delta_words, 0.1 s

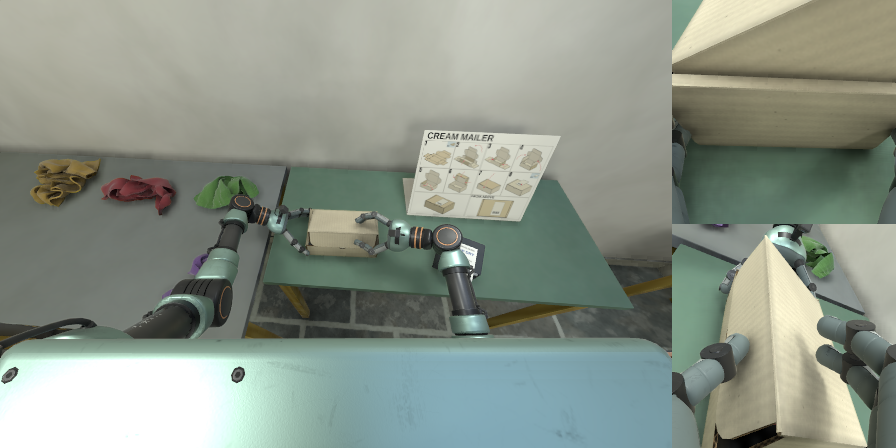R 74 587 338, -89 33 31, 12 -50 86, 48, tips 0 -34 146, 12 31 146, -12 31 146. L -91 679 394, 88 47 -6, -7 0 -100, 126, tips 0 84 140, 12 -76 145, -12 -75 146. Base. Head 0 58. Camera 713, 0 85 53, 100 0 0

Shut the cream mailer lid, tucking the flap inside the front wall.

R down 15 away 2 tipaway 1 tipright 1 close 3t500502500i500500500m500499500 L down 1 near 1 tipaway 0t500475509i500517506m500528507 B500500500
